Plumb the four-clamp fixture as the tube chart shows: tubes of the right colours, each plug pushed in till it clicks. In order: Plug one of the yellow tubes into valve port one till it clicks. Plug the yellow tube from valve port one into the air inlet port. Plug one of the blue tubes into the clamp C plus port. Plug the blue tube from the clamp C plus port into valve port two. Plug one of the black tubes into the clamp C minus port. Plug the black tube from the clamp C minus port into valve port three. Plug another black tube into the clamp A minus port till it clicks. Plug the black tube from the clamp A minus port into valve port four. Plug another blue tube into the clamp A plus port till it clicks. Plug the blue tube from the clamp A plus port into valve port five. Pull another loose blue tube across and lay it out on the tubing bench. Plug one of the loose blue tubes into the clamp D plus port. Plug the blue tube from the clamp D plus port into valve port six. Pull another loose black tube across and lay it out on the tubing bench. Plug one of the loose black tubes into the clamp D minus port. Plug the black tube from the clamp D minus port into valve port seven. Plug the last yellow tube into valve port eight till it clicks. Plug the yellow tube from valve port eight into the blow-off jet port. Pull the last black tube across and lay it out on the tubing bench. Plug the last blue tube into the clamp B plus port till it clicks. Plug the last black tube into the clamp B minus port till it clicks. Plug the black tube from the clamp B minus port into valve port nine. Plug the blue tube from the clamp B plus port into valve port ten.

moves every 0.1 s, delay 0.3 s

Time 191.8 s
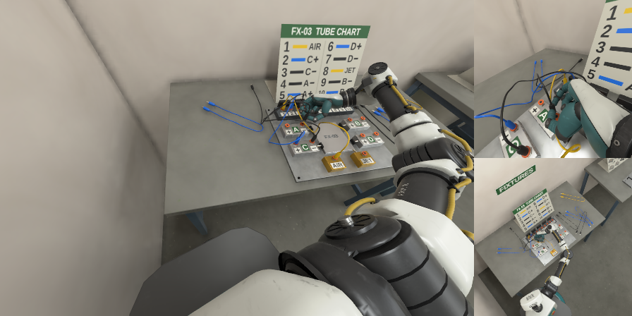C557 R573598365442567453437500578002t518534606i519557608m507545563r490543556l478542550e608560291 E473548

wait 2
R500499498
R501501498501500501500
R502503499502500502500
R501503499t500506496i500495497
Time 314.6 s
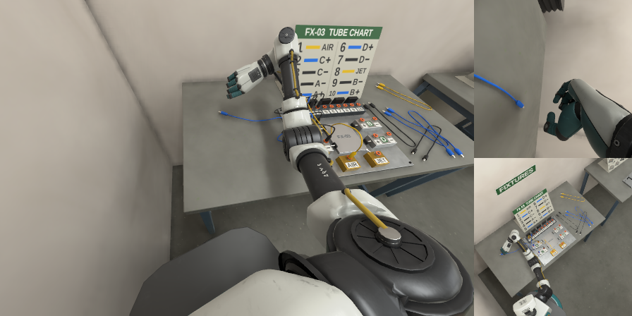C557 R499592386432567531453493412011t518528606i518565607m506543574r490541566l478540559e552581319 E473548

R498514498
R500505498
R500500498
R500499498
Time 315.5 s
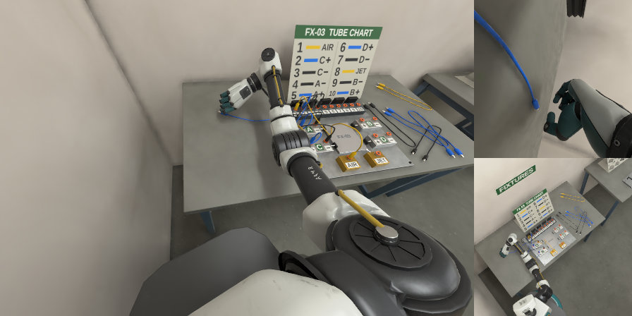C557 R493606386427562530461500408011t518528606i518565607m506543574r490541566l478540559e545585317 E473548

R500515498
R500512498
R500510498
R500507499
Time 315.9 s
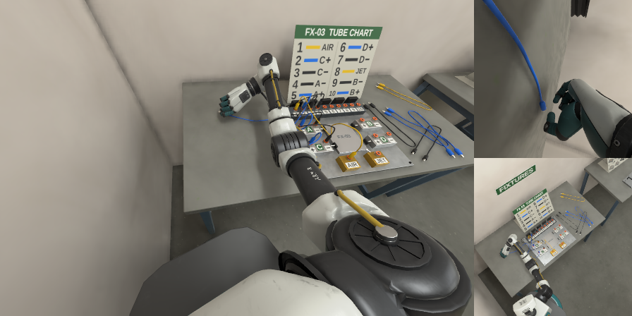C557 R493612386427562530461500408011t518528606i518565607m506543574r490541566l478540559e545586317 E473548

R500506498t499505500i500495500
R500503498
R500501498t500504500
Rt501502500i501495500
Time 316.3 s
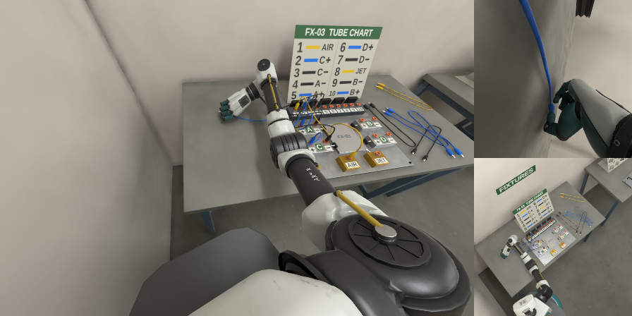C557 R493616386427561530461500408011t518528606i518565607m506543574r490541566l478540559e544587317 E473548

hold
Rt501502500i501495500
R500500499t500503500i499500500
R500498499t501503498i501495498m500500499r500500499l501500500
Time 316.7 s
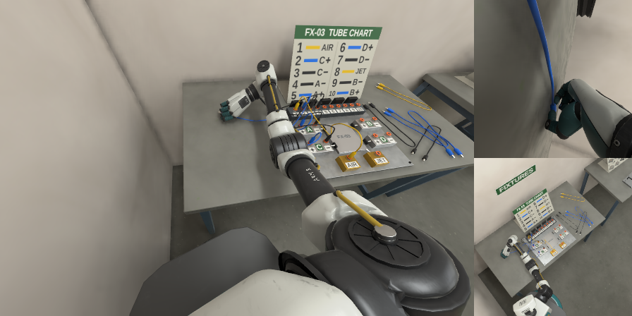C557 R493616386427561531461500408003t517533606i518560608m507543574r490541566l478540559e544587317 E473548

R500495499t501509495i502490494m500500497r500500497l501500498
R499490499t502513492i503485491
R500485498t501509495i502490494m500500497r500500497l501500497
R500482498t500506498i501493497m500500497r500500497
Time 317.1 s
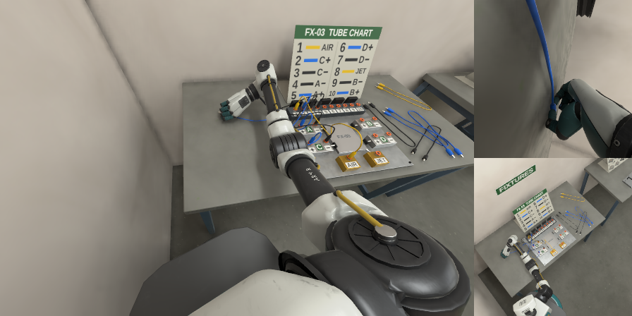C557 R493616386427562530461500408001t518534606i519558608m507543573r490541565l479540559e544587317 E473548

R500482498m500500497l501500498
R499487498m500500497r500500497l500500498
Rm500500497l500500498
hold
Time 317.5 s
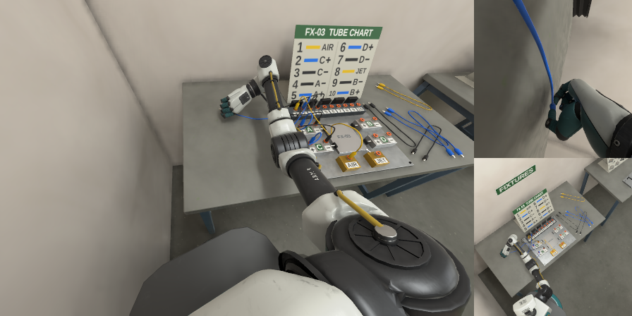C557 R493611386427562531461500408001t518535606i519558608m507543570r490541562l479540556e545586317 E473548

Rt501506497m500500497r500501497l500501498
hold
R500491499501500501500
R502480499503500504500i501493496m500501498r499501498l500501499
R506466500506500506500
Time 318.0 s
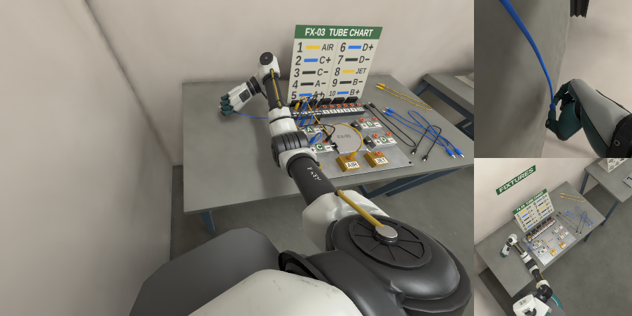C557 R493609386427562530461500408001t518535606i519558608m507543565r490541558l479540553e545586317 E473548

R513454500509499507500
R520445501512499506500t500506497m500501499r500501499l500501499
R527443501513499504500t500508496i502491495
R534448502512501501500t500509495i502490494
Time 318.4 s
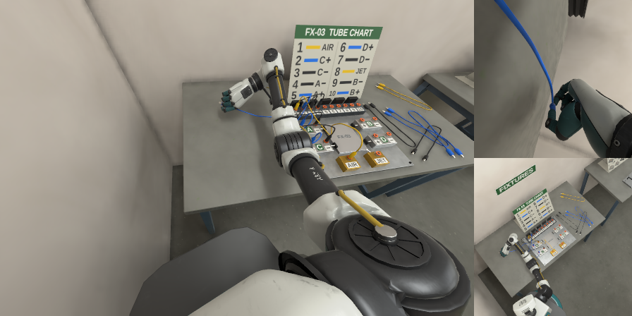C557 R494602386425557533461502408001t518534606i518558608m507544563r490542556l478541552e548585317 E473548

R543456503510503498500t500508496i502491495r500501500
R552469504507506495500t500507497i501492496
R558481504503509493500t500506497i501493496
R561490505501511492500
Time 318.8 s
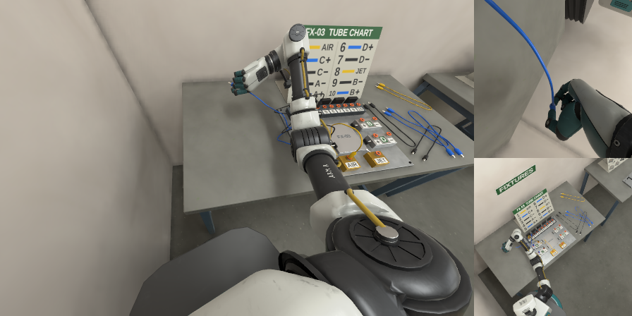C557 R507578388422546543461518410002t518534606i518558608m507545563r490543556l478542551e563578318 E473548

R562495505499512491500
R562498505498513491500
R562498504497514491500
R558498504495515492500
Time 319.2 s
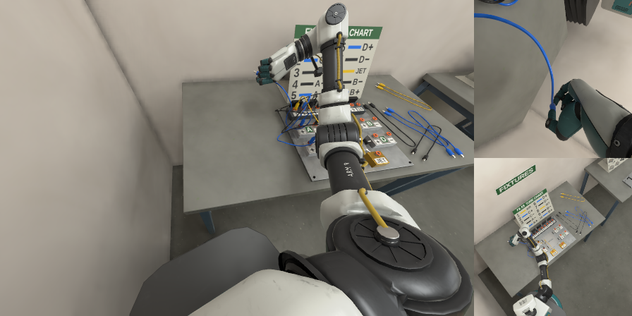C557 R531572391433551554452526416002t518534606i518558608m507545563r490543556l478542551e577571315 E473548

R553498504492518494500
R546498503489521497500
R538498502486523499500
R532497501484524501500
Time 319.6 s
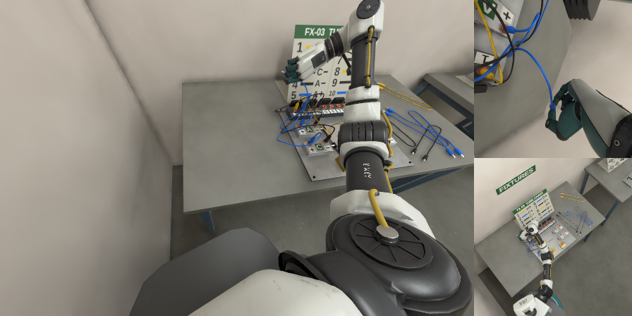C557 R554572393449560562441528424002t518534606i518558608m507545563r490543556l478542551e584567312 E473548

R528498500483525502500
R525498500484525503500
R523498500485526505500
R521498500486526507500
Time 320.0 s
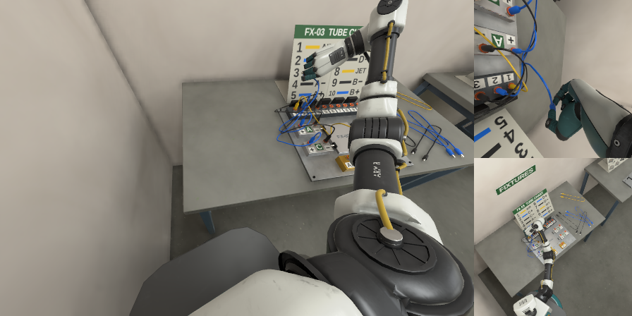C557 R572573395470573561420516442002t518534606i518558608m507545563r490543556l478542551e588562311 E473548

R520499500487526508500
R518500500488526510500
R516500500489525511500
R515500499489525512500
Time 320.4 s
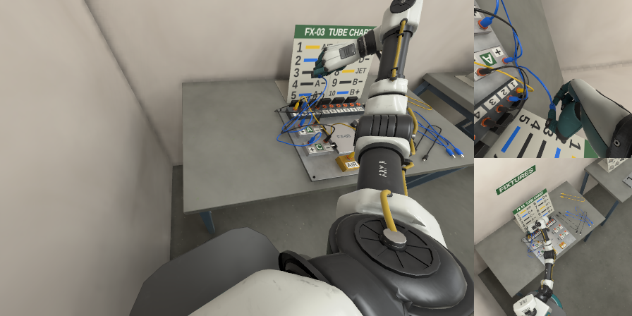C557 R583573396486585550403497478002t518534606i518558608m507545562r490543556l478542551e591559310 E473548

R514500499488524512500
R514500500488524513500t500507497i502492495
R513501500488524514500t500506497
R513502499487524514500
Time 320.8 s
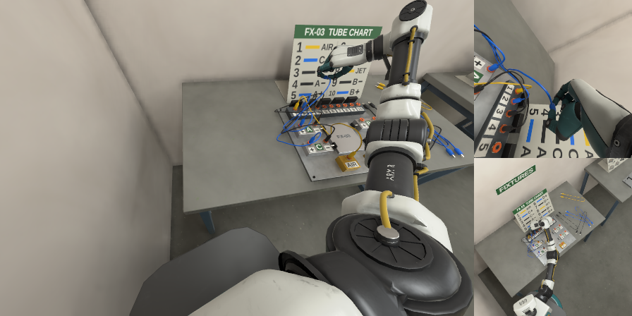C557 R590574396488591539403481515002t518534606i518558608m507545562r490543556l478542551e597559305 E473548

R512502498487523514500i501493496
R511503499487523514500
R511503499487522515500
R510504499487522516500
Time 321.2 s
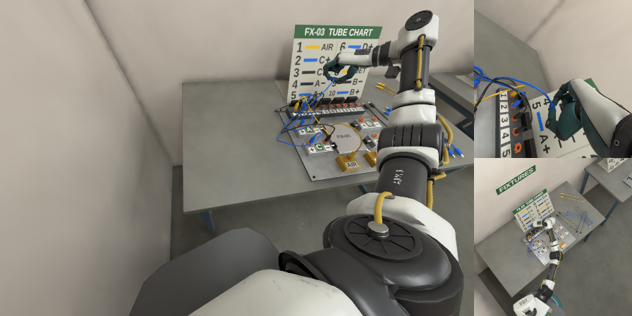C557 R595575396482594529417470547002t518534606i519558608m507545563r490543556l478542551e600558301 E473548

R510504498487522516500
R509505498486522516500
R509505498486522516500
R508507498486521516500
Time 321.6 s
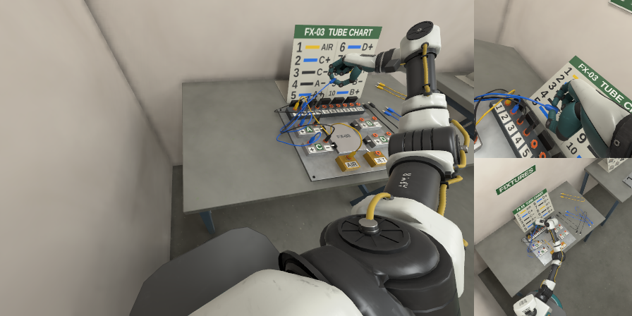C557 R600578396467593517447467578002t517534606i519557608m507545562r490543556l478542551e606556295 E473548

R507507497486521516500
R506508497486521516500
R506510497486520517500
R505516497488517514500
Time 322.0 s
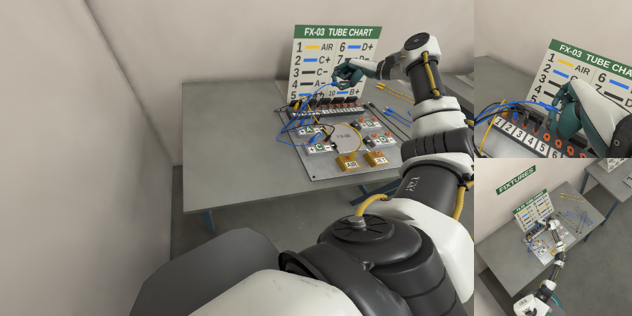C557 R603581397451586511481476595002t517534606i519557608m507545562r490543556l478542551e609553292 E473548

R504527497490512508500
R502531497493508503500
R500528497496504501500
R499519496498502500500
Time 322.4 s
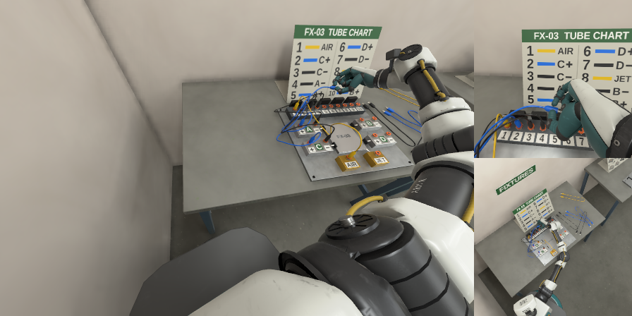C557 R606587397436576511510494599002t517534606i519557608m507545562r490543556l478542551e610551290 E473548

R498509496499501500500
R499502497
R499499497
R499499497
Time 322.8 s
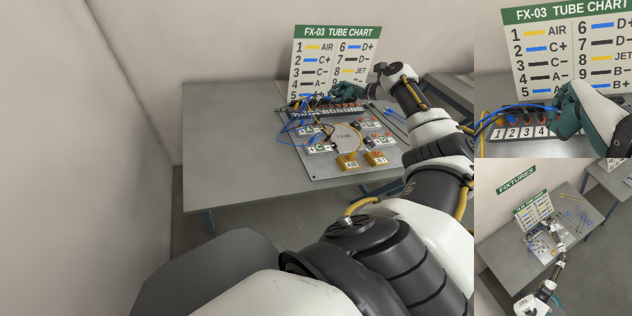C557 R606597396435575510515500599002t517534606i519557608m507545562r490543556l478542551e609556290 E473548

hold
hold
hold
hold
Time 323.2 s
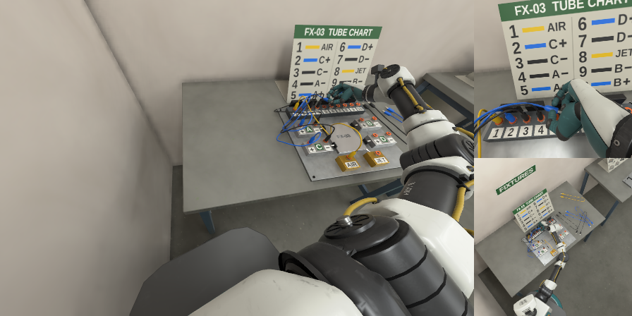C557 R606599396435576510516500599002t517534606i519557608m507545562r490543556l478542551e609557290 E473548

hold
R498497496
hold
R499497496
Rt502507496i501494497
hold
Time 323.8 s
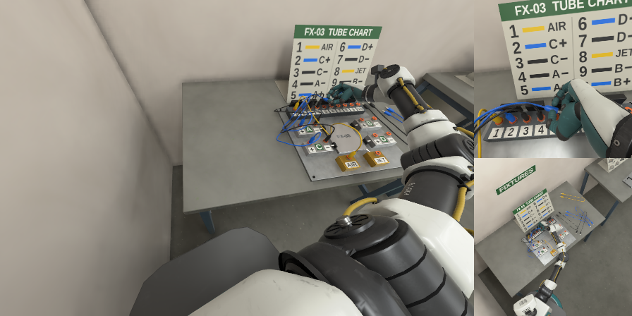C557 R606598396435576510516500599002t517534606i519557608m507545562r490543556l478542551e610556290 E473548

hold
hold
hold
hold
